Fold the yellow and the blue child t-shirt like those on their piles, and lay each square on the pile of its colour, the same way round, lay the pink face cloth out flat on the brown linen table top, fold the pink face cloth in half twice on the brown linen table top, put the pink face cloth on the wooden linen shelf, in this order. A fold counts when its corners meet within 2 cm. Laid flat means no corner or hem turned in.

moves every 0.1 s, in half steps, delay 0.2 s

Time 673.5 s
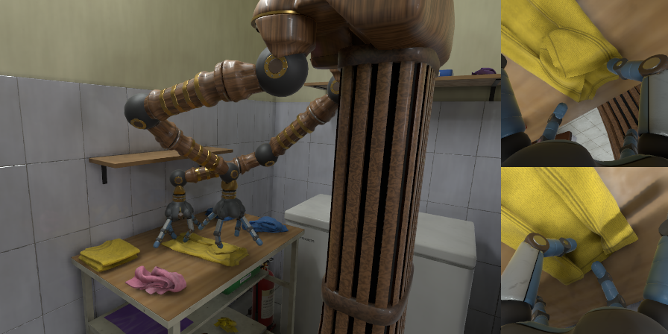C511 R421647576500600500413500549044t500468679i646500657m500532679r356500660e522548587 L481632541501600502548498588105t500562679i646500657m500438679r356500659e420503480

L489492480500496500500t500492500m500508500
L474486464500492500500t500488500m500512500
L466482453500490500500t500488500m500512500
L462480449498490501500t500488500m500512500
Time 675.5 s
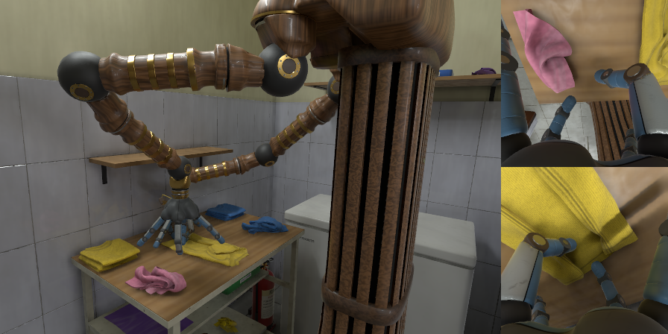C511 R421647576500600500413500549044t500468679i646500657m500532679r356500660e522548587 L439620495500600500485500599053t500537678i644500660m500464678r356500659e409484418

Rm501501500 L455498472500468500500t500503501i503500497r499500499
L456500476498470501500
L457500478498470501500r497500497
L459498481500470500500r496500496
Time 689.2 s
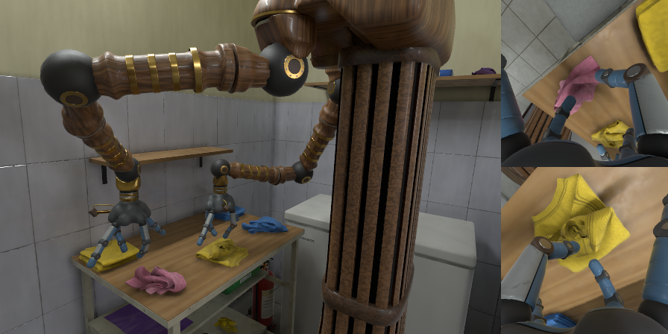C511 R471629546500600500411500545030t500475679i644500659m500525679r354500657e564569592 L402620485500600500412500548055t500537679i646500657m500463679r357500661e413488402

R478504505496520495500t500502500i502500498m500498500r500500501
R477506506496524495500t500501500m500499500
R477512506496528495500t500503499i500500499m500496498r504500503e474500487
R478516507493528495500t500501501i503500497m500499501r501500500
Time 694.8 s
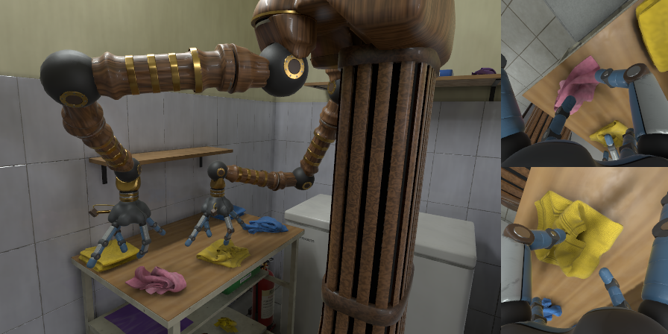C511 R470629541500600499429500570089t500445678i645500658m500554679r354500657e565574583 L402620485500600500412500548055t500537679i646500657m500463679r357500661e413489402

R503500500
hold
hold
hold
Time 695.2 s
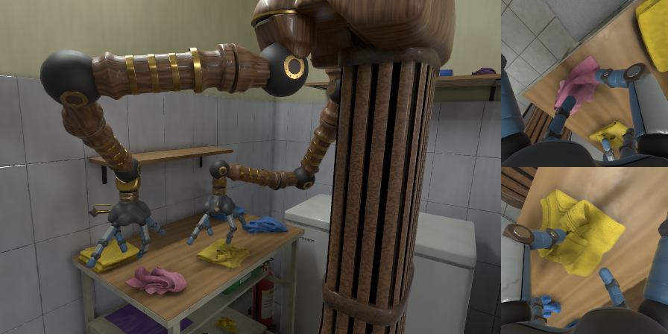C511 R471629541501600500428501569089t500445678i646500657m500554679r354500657e565574584 L402620485500600500412500548055t500537679i646500657m500463679r357500661e413489402

R504498499499494498500
R506498501499486496500
R506500501498482494500
R506500501498482494500
R507500499497480492500
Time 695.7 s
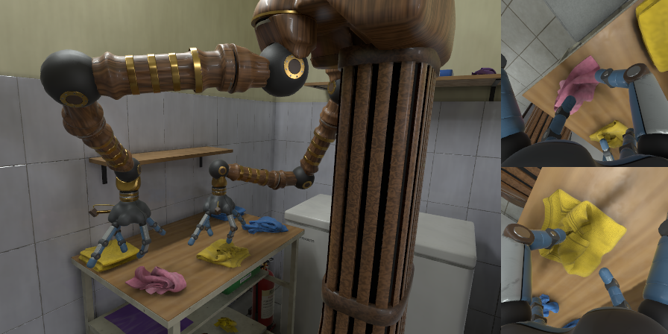C511 R472629541503600499423503564089t500445678i646500657m500554679r354500657e563573585 L402620485500600500412500548055t500537679i646500657m500463679r357500661e413489402

R507500499494478492500
R507500499495476491500
R508502501495476491500e474480518
R507502499495474491500
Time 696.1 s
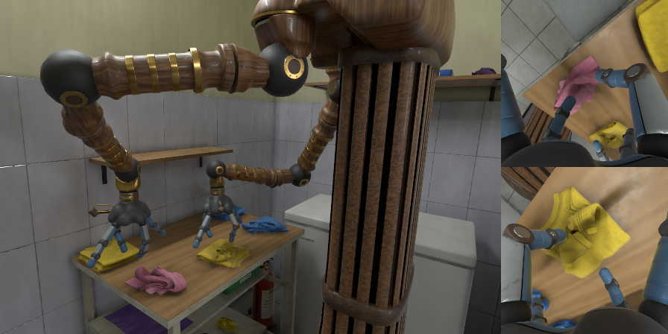C511 R473629540509600497414509551089t500445678i646500657m500554679r354500657e559570588 L402620485500600500412500548055t500537679i646500657m500463679r357500661e413489402

R506502501495472491500e464468529
R506504501494472489500e457460536
R507506502494472489500
R506506501494472489500e466474515
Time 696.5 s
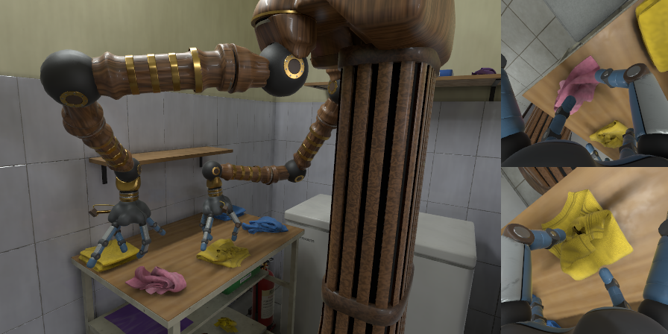C511 R474630540517599497407517531089t500445678i646500657m500554679r354500657e552564594 L402620485500600500412500548055t500537679i646500657m500463679r357500661e413489402

R507508499495474491500e461468518
R506520501498482494500e469468519
R505534503e485486507
R507536502e498500497
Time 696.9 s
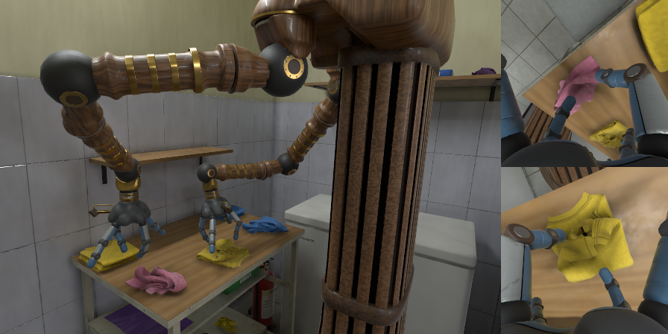C511 R475632540525597498404525511089t500445678i646500657m500554679r354500657e545558598 L402620485500600500412500548055t500537679i646500657m500463679r357500661e413488402

R508532501
R514518502498500501500
R522504503
R530498502
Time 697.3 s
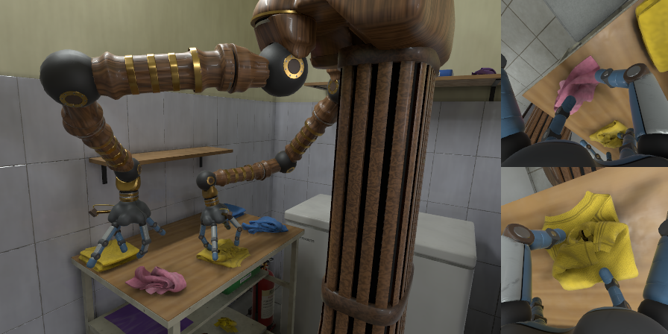C511 R476640541526597498404526510089t500445678i646500657m500554679r354500657e546559597 L402620485500600500412500548055t500537679i646500657m500463679r357500661e413488402

R535498503
R535498503
R532498502
R521498504
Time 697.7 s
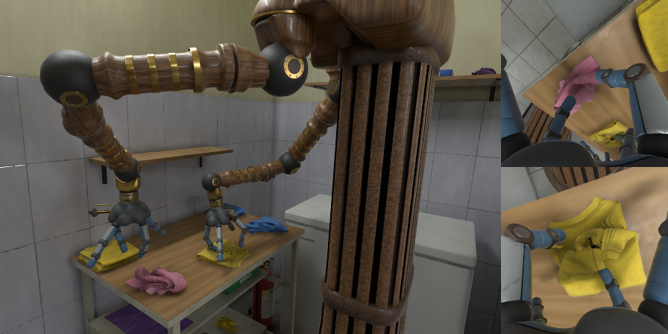C511 R482640541525597498404525510089t500445678i646500657m500554679r354500657e553560599 L402620485500600500412500548055t500537679i646500657m500463679r357500661e414488401

hold
hold
hold
hold
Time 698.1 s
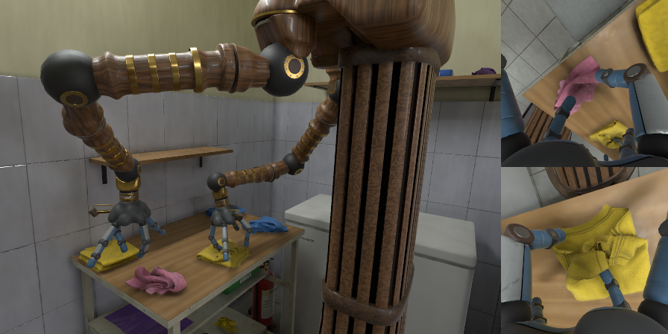C511 R486640542525597498404525510089t500445678i646500657m500554679r354500657e555560600 L402620485500600500412500548055t500537679i646500657m500463679r357500661e414489401

R510496500
R517492502
R522490503
R525488503
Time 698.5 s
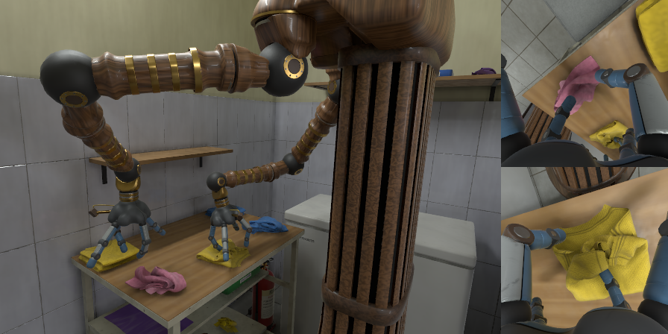C511 R487639542526597498404526510089t500445678i646500657m500554679r354500657e556561600 L402620485500600500412500548055t500537679i646500657m500463679r357500661e413488402

R527488505
R528486506499500498500
R531484506
R532484508
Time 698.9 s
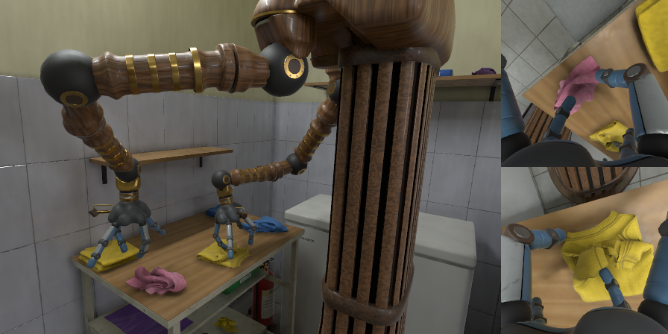C511 R491637542525597498404525510089t500445678i646500657m500554679r354500657e561561603 L402620485500600500412500548055t500537679i646500657m500463679r357500661e413489402

R532484508e515490519
R533488510e508476529
R533494510500502500500e507470535
R536500507500504503500e518480529
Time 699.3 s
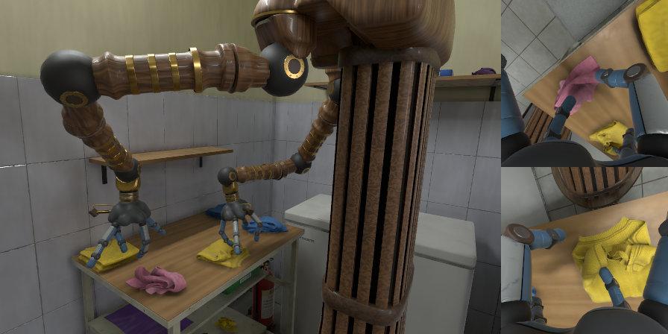C511 R498634544525597497404526509089t500445678i646500657m500554679r354500657e565558607 L402620485500600500412500548055t500537679i646500657m500463679r357500661e414489401

R536504507500504503500e529492518
R536504507500504503500
R534506504501504504500
R531510504501504504500
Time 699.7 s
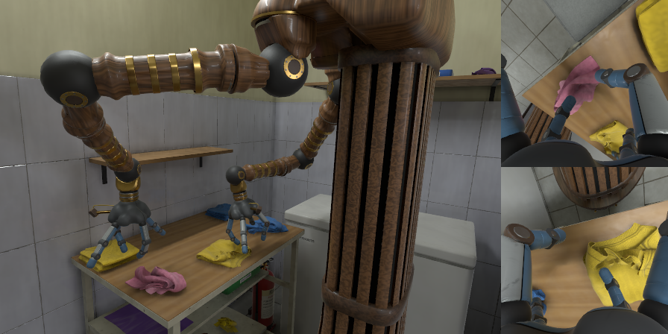C511 R505634546523597497404523512089t500445678i646500657m500554679r354500657e572555612 L402620485500600500412500548055t500537679i646500657m500463679r357500661e413488401

R528512503501504504500
R522512503501504504500
R521510501501502504500
R518510501501502504500
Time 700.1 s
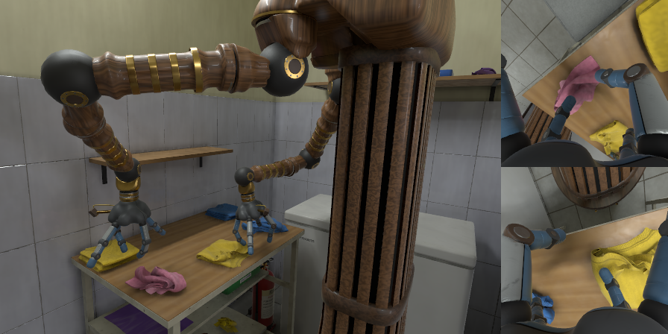C511 R511636546519598497403520515089t500445678i646500657m500554679r354500657e579555613 L402620485500600500412500548055t500537679i646500657m500463679r357500661e414489401

hold
R504500499
hold
hold
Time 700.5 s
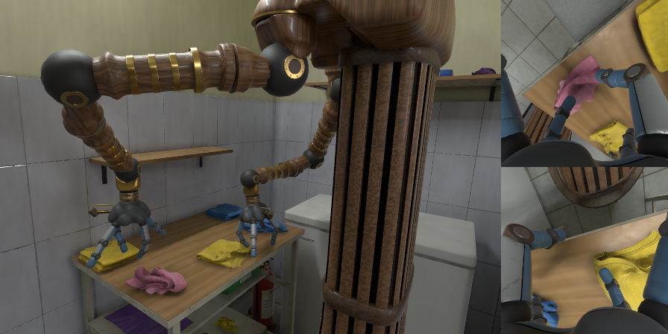C511 R514638546517598497403517517089t500445678i646500657m500554679r354500657e582555614 L402620485500600500412500548055t500537679i646500657m500463679r357500661e414489401

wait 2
R501492502499502498500
R498484501499504498500
R494478499499506498500
R492478496500508497500
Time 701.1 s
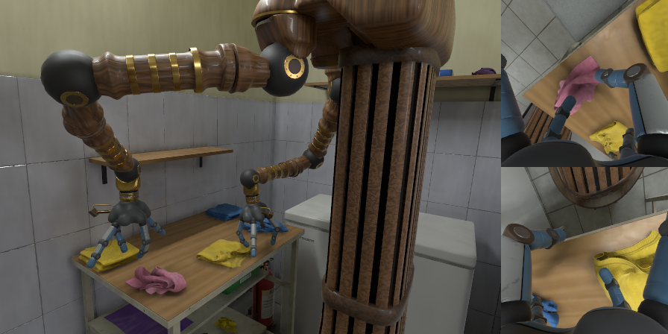C511 R514637547518598497403518518089t500445678i646500657m500554679r354500657e581555614 L402620485500600500412500548055t500537679i646500657m500463679r357500661e413489402

R489478496499508496500
R483480495498508497500
R481486495499510496500
R474492493500512497500
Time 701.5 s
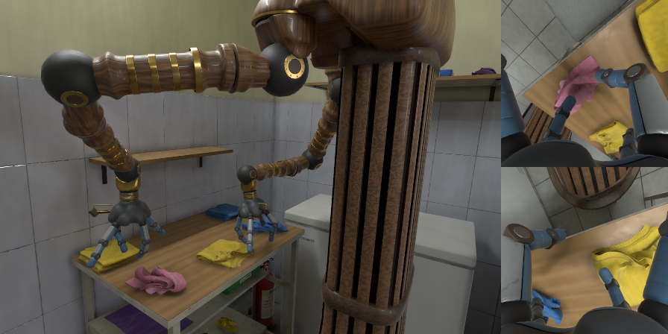C511 R511632546520598495405521523089t500445678i646500657m500554679r354500657e579556612 L402620485500600500412500548055t500537679i646500657m500463679r357500661e413489402

R463496489499520498500
R451498483499530498500
R436502474499536498500
R426504472500536500500
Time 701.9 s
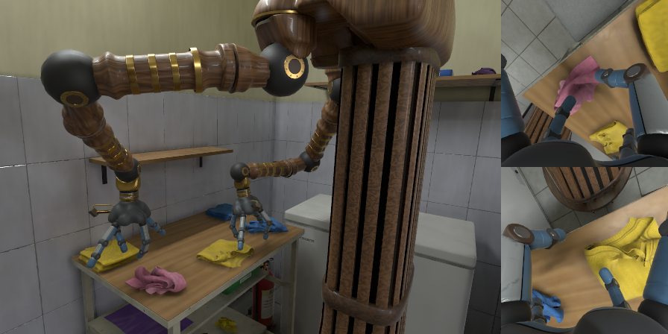C511 R503631543522597491409523535089t500445678i646500657m500554679r354500657e574561606 L402620485500600500412500548055t500537679i646500657m500463679r357500661e413489402

R425504470500536500500
R431506471500536500500e454518458
R447508475498536501500e470514468
R465510482500532503500
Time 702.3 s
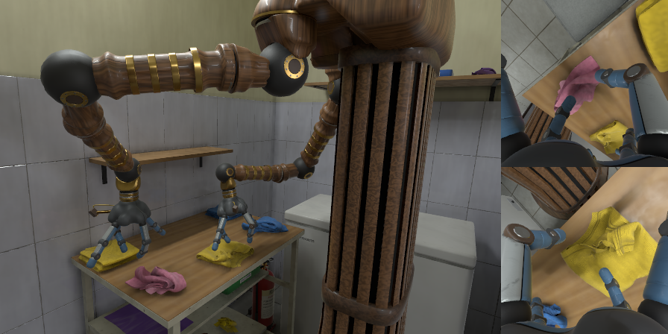C511 R487632537521597484423526559089t500445678i646500657m500554679r354500657e563567596 L402620485500600500412500548055t500537679i646500657m500463679r357500661e413489402

R484518490500520503500
R495530491500510503500
R499536496500506503500
R499534496500504503500
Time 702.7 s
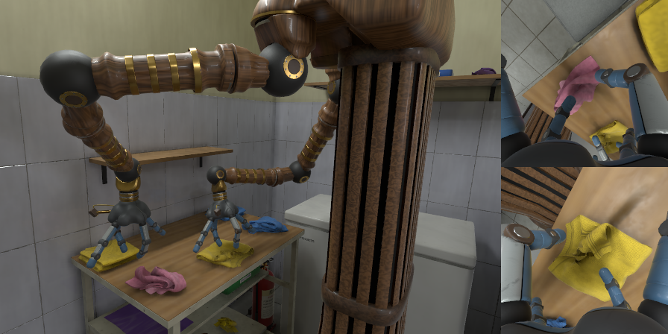C511 R480635533518596480437527573089t500445678i646500657m500554679r354500657e562570591 L402620485500600500412500548055t500537679i646500657m500463679r357500661e413489402

R499522493501504502500
R503510490
R504502486
R506498485
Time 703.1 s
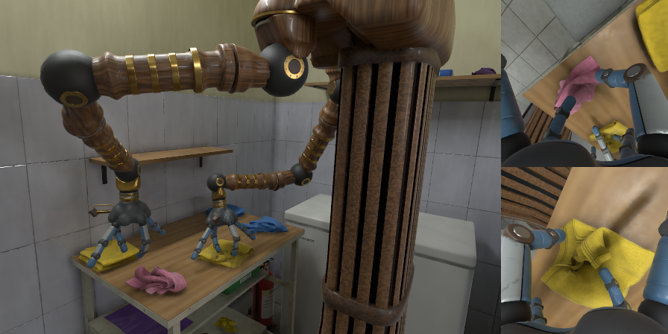C511 R479642531517597480439526575089t500445678i646500657m500554679r354500657e563571588 L402620485500600500412500548055t500537679i646500657m500463679r357500661e413489402

R508498481
R509498480
R511498481m500501501
R511498481
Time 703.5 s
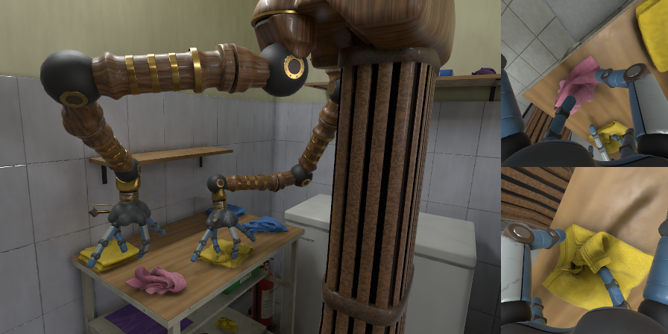C511 R480642527516597480439526575089t500445678i646500657m500554679r354500657e563572586 L402620485500600500412500548055t500537679i646500657m500463679r357500661e413489402

R511500481
R509500485
R507498492m500499500
hold
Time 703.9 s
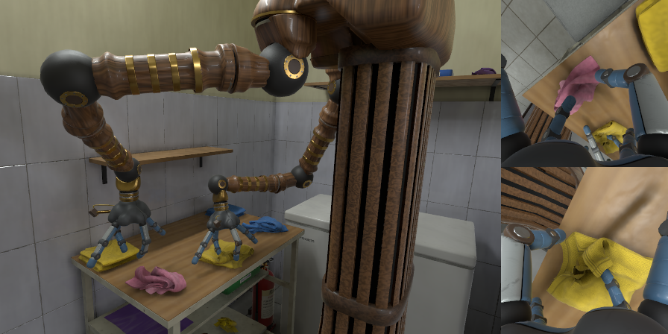C511 R482642523516597480439526575091t500445678i646500657m500556679r354500657e563573585 L402620485500600500412500548055t500537679i646500657m500463679r357500661e413489402

hold
Rm500498499
hold
R506494495e495496504
R510490490e498498504
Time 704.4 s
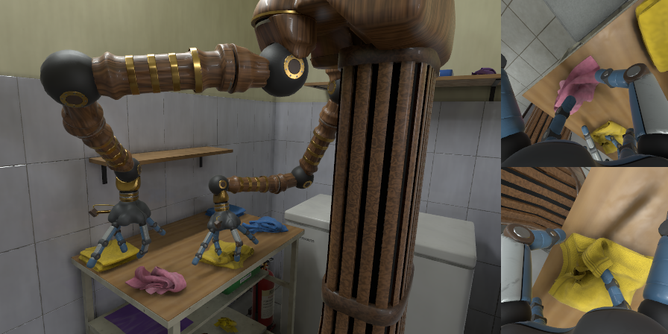C511 R482642523516597480439526575089t500445678i646500657m500554679r354500657e563573585 L402620485500600500412500548055t500537679i646500657m500463679r357500661e413489402

R511488489498500501500
R513486487m500501500
R516484485
R519486482499498498500
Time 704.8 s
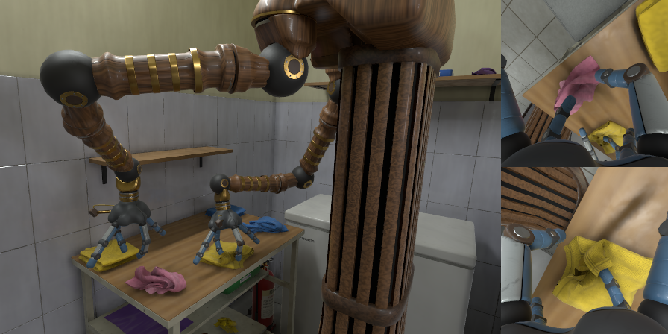C511 R484639520516597480439526575089t500445678i646500657m500554679r354500657e564574585 L402620485500600500412500548055t500537679i646500657m500463679r357500661e413489402

R522488480
R524490479500498500500
R524494479501496502500
R524496479501494502500
